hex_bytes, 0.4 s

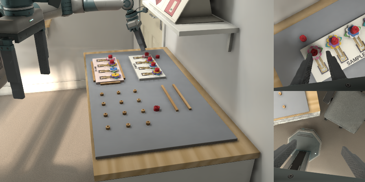R -261 305 645, 0 100 0, -15 0 -99, 128. L 34 526 1543, 34 94 -8, -17 -2 -98, 39. Base. Camera 616, 0 46 89, 100 1 0

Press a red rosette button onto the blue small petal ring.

8057FF80180080080000098B5E9A127788D2954B2C800800800
